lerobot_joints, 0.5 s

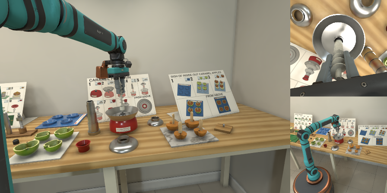R joints -11 1 96 0 83 -72, 652 117 207, 0 0 -100, -99 11 0, 23. Base. Camera 34 -339 337, 87 44 -21, 44 -89 -6
{"j1.pos": -11.3, "j2.pos": 0.6, "j3.pos": 96.3, "j4.pos": -0.2, "j5.pos": 83.2, "j6.pos": -72.5, "grip.pos": 21, "forward.pos": 0.0, "left.pos": 0.0, "turn_left.pos": 0.0}

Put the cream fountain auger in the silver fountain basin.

{"j1.pos": -11.3, "j2.pos": 0.6, "j3.pos": 97.5, "j4.pos": -0.2, "j5.pos": 82.0, "j6.pos": -72.4, "grip.pos": 12, "forward.pos": 0.1, "left.pos": -0.1, "turn_left.pos": 0.0}
